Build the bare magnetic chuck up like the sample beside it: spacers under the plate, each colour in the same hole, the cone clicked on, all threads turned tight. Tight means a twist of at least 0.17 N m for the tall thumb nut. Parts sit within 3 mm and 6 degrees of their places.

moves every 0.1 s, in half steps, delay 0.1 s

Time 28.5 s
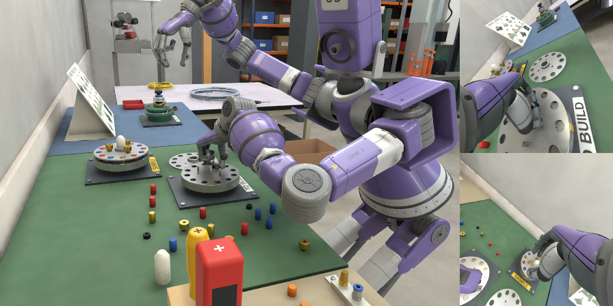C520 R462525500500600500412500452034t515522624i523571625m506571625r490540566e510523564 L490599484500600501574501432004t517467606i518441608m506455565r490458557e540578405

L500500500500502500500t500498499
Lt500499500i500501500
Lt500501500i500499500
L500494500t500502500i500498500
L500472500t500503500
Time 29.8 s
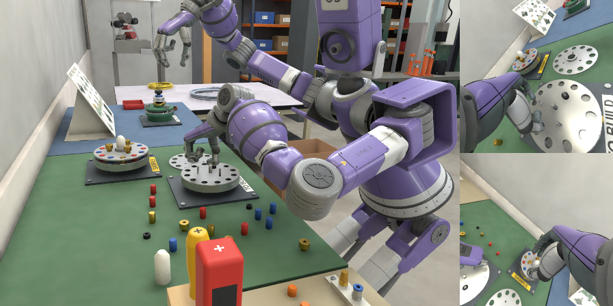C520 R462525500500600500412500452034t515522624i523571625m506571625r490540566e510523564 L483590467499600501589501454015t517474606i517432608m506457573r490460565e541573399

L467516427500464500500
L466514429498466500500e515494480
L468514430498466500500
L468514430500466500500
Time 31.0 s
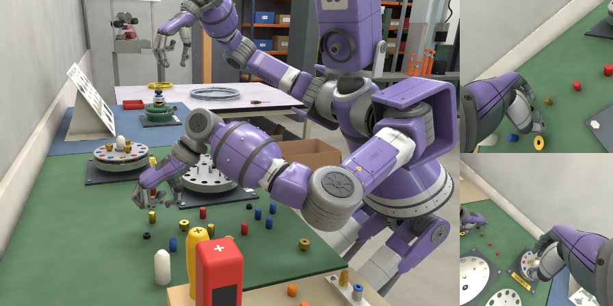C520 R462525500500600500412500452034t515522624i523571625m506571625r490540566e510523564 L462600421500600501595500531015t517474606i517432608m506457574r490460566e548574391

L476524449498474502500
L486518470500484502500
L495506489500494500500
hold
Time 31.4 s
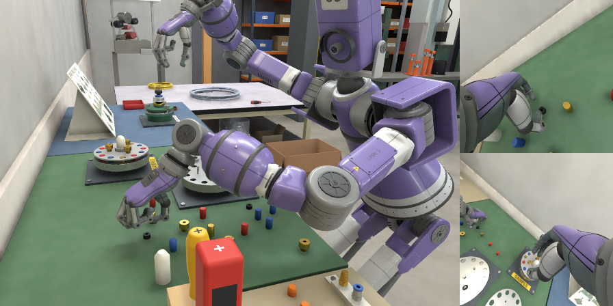C520 R462525500500600500412500452034t515522624i523571625m506571625r490540566e510523564 L457604411500600501589500546015t517474606i517432608m506457574r490460566e547575393

hold
hold
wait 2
L500516500t500495500i500505500e504502497
L500532500e506508497
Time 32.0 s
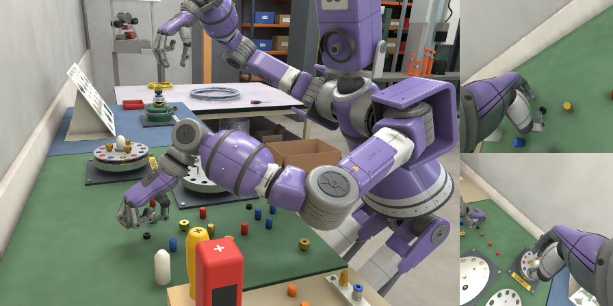C520 R462525500500600500412500452034t515522624i523571625m506571625r490540566e510523564 L457604412500600500589500546015t517474606i517432608m506457574r490460566e547574393

L500536500i500505500
L500528500t500498500i500505500
L500518500i501505500
L500510500t500498500i501505500
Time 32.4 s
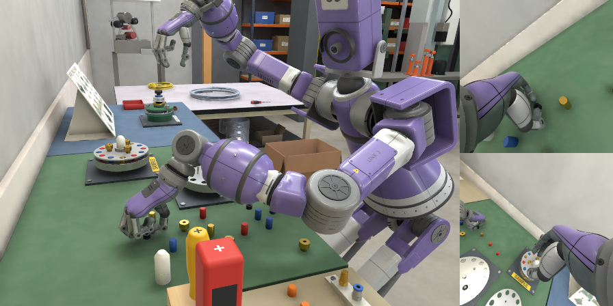C520 R462525500500600500412500452034t515522624i523571625m506571625r490540566e510523564 L458610411500600500589500546008t517470606i518437608m506457574r490460566e548577393

Lt500497500i501505500
Lt500500499i500501499
Lt500498498i500503498m500500497r500500497
Lt501497498
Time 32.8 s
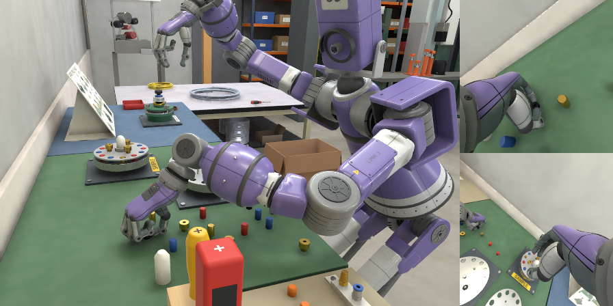C520 R462525500500600500412500452034t515522624i523571625m506571625r490540566e510523564 L457612411500600500589500546005t517469607i519441608m506457574r490460566e548577393

Lt501496499i501504499m500500497r500500497
Lm500500497r500500497
L500498500i501504498m500500497
L500496500m500500497r500500497
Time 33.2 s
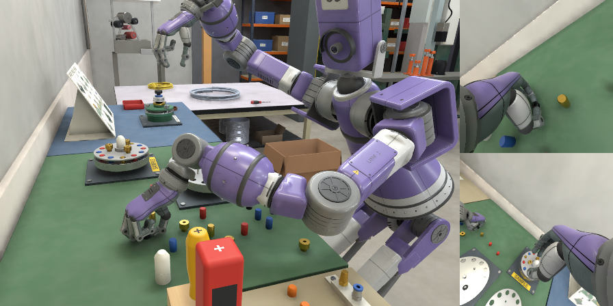C520 R462525500500600500412500452034t515522624i523571625m506571625r490540566e510523564 L458612412500600500589500546004t518467606i519441608m507456570r490460562e548577393

L500486500
L503476506m500500497r500499498
L522470533t499498499
L542470564t499500499i500503498m500499499r500498499
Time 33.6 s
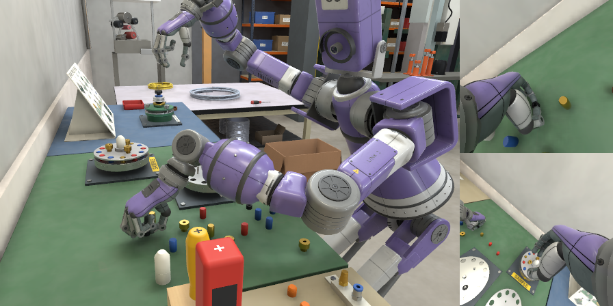C520 R462525500500600500412500452034t515522624i523571625m506571625r490540566e510523564 L458609412500600500589500546003t518467606i519441608m507456567r490460559e548576392

L553472577m500500501r500499501
L554470583m500500502
L554472581t500499500e486496514
L554472583t500498499i501504498e481494520
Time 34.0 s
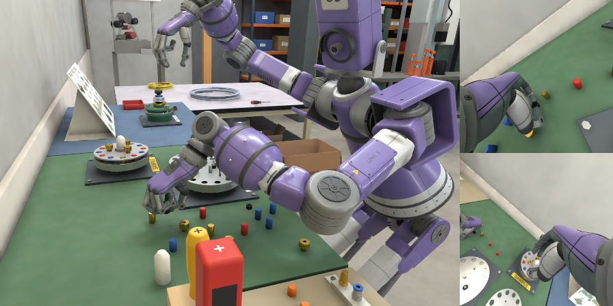C520 R462525500500600500412500452034t515522624i523571625m506571625r490540566e510523564 L468603427499600500589500546004t518468606i518441608m507456566r490458559e547577393

L555470579t500497499m500500499r500500499e479494526
L554470583i501505498e472482529
R500500500 L554470583m500499498e469460522
L553470579r500500499e467442522
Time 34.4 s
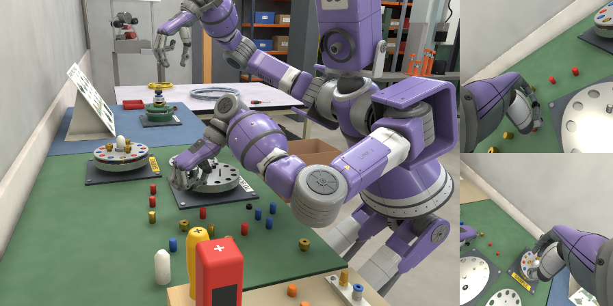C520 R462525500500600500412500452034t515522624i523571625m506571625r490540566e510522564 L479596445499600500589501546004t518467606i518441608m507456566r490458559e543575398

L554470581e467430526
L555474579e468428534
L546492568e474442533
L537510555e480458530
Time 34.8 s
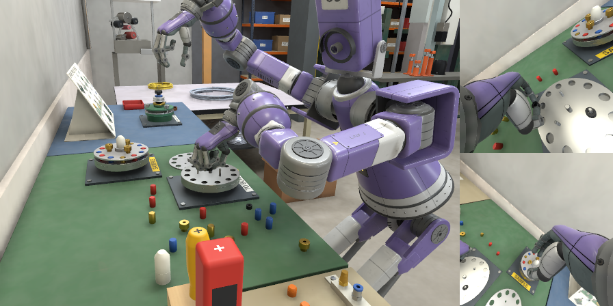C520 R462525500500600500412500452034t515522624i523571625m506571625r490540566e510522564 L491590461499600500589501546004t518467606i518441608m507455565r490458558e536562403

L520514531e490478517
L507506511
Lt500499499i501504498
Lm500501501r500500501
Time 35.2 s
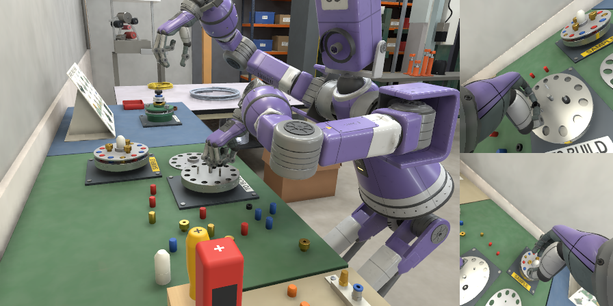C520 R462525500500600500412500452034t515522624i523571625m506571625r490540566e510522564 L496592469500600500589500546004t518467606i518441608m507455565r490458558e533556407

Lm500501502
Lt499500500i500504498r500500502
Lm500500502
hold
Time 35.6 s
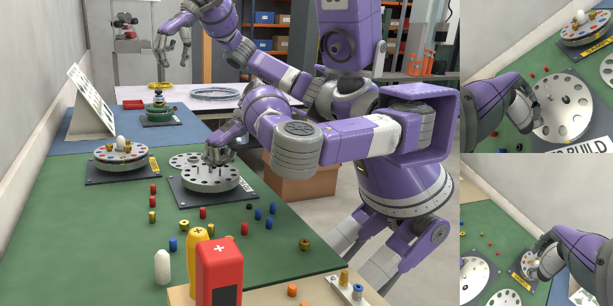C520 R462525500500600500412500452034t515522624i523571625m506571625r490540566e510523564 L496592469500600500589500546004t518467606i519441608m507456567r490458559e533556407

hold
L500502498e500494498
L500506496e503488494
L500510496e503486494
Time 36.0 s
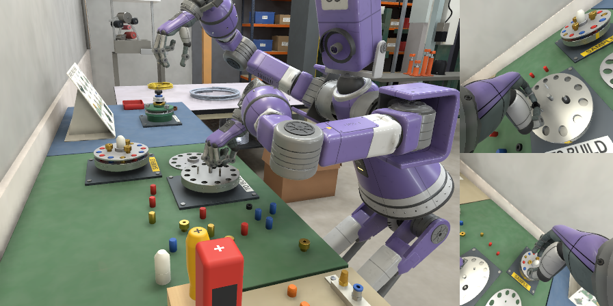C520 R462525500500600500412500452034t515522624i523571625m506571625r490540566e510523564 L496592469500600500589500546004t518468607i518441608m507456568r490458560e533556407

L500510498e503486494
L500510500e500488500
L500506500e500488500
Le500492500
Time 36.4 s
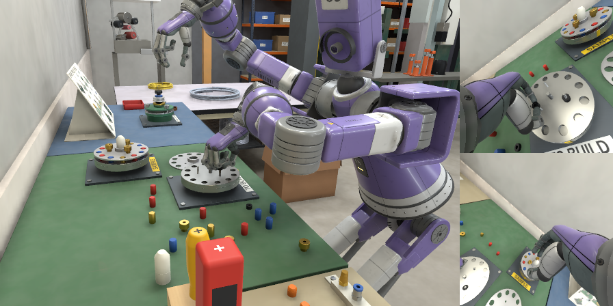C520 R462525500500600500412500452034t515522624i523571625m506571625r490540566e510523564 L496594468500600500589500546004t518468607i518441608m507456568r490458560e534553406

hold
hold
L500510500
L500518500e500496502
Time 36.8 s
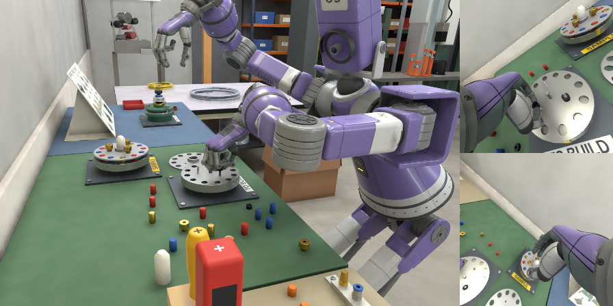C520 R462525500500600500412500452034t515522624i523571625m506571625r490540566e510523564 L496595468500600500589500546004t518468607i518441608m507456568r490458560e534552406

L500520500e500490502
L500514500e502488498
L500510500e502484498
L500506500e500488502
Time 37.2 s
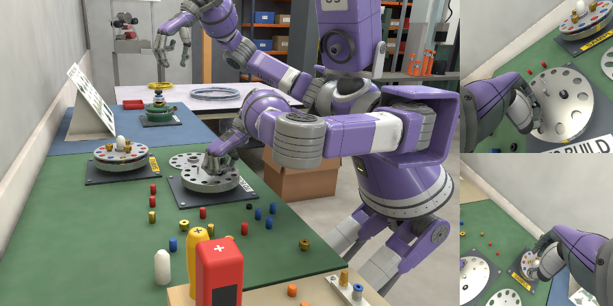C520 R462525500500600500412500452034t515522624i523571625m506571625r490540566e510522564 L496598468500600500589500546004t518468607i518441608m507456568r490458560e534551406

L500504500e500492498
Le500496500
hold
hold
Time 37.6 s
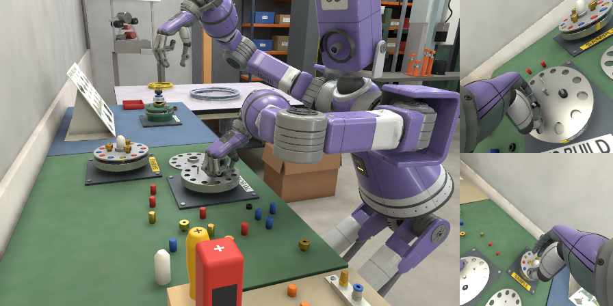C520 R462525500500600500412500452034t515522624i523571625m506571625r490540566e510522564 L496599468500600500589500546004t518468607i518441608m507456568r490458560e534549406

Li500502499
L500500500500502500500t500499500i500501500
Lt500501500i500499500
L500494500t500502500i500498500
